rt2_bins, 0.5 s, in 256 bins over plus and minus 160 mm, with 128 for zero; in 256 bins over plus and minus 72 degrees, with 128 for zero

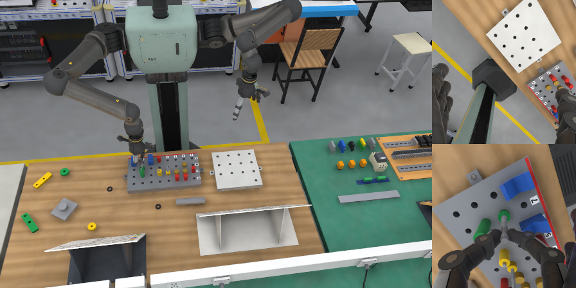R 451 -144 105, 0 0 -100, -93 38 0, 3, tips 0 -11 144, 23 85 142, 0 10 146, -23 85 142. L 405 330 354, 0 0 -100, 72 -69 0, 126, tips 0 76 145, 23 -74 147, 0 -74 147, -23 -74 147. Base. Camera 1440 21 1379, -63 12 -77, 13 99 4

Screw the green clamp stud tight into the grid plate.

0 128 128 127 128 127 30 255 128 128 128 128 122 130 128 128 128 128 124 130 128 128 128 128 128 128 0 128 128 128 128 128 128 128 128 128 128 128 128 128 128 128
